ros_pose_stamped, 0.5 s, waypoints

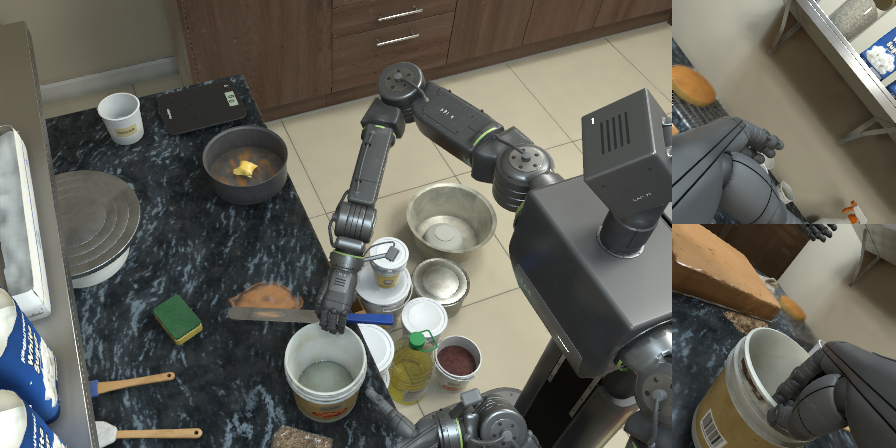R 421 -179 155, 13 20 -97, 62 75 24, 0, tips 13 34 104, 16 45 105, 3 45 105, -11 48 102, -23 41 92. L 499 73 346, 65 -76 1, -75 -64 13, 81, tips 13 10 103, 18 -89 104, 3 -89 105, -11 -90 102, -24 -88 86. Camera 661 390 1255, -23 -57 -79, -93 36 1
right_pose: {position: {x: 0.4205, y: -0.1787, z: 0.1552}, orientation: {x: 0.334, y: 0.935, z: 0.118, w: 0.025}}
right_gripper: {position: 0.0000}
right_thumb: {thumb_x: 0.0127, thumb_y: 0.0343, thumb_z: 0.1038}
right_index: {index_x: 0.0162, index_y: 0.0452, index_z: 0.1054}
right_middle: {middle_x: 0.0033, middle_y: 0.0448, middle_z: 0.1053}
right_ring: {ring_x: -0.0106, ring_y: 0.0477, ring_z: 0.1023}
right_little: {little_x: -0.0228, little_y: 0.0413, little_z: 0.0919}
left_pose: {position: {x: 0.4995, y: 0.0735, z: 0.3456}, orientation: {x: 0.659, y: -0.252, z: 0.623, w: 0.339}}
left_gripper: {position: 0.0806}
left_thumb: {thumb_x: 0.0126, thumb_y: 0.0103, thumb_z: 0.1033}
left_index: {index_x: 0.0178, index_y: -0.0890, index_z: 0.1043}
left_middle: {middle_x: 0.0033, middle_y: -0.0895, middle_z: 0.1053}
left_ring: {ring_x: -0.0106, ring_y: -0.0901, ring_z: 0.1021}
left_little: {little_x: -0.0236, little_y: -0.0879, little_z: 0.0857}

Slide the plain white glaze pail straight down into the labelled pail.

right_pose: {position: {x: 0.4193, y: -0.1805, z: 0.1598}, orientation: {x: 0.334, y: 0.934, z: 0.119, w: 0.026}}
right_gripper: {position: 0.0034}
right_thumb: {thumb_x: 0.0129, thumb_y: 0.0312, thumb_z: 0.1041}
right_index: {index_x: 0.0161, index_y: 0.0472, index_z: 0.1058}
right_middle: {middle_x: 0.0031, middle_y: 0.0478, middle_z: 0.1057}
right_ring: {ring_x: -0.0108, ring_y: 0.0506, ring_z: 0.1024}
right_little: {little_x: -0.0228, little_y: 0.0439, little_z: 0.0919}
left_pose: {position: {x: 0.4994, y: 0.0734, z: 0.3456}, orientation: {x: 0.659, y: -0.252, z: 0.623, w: 0.339}}
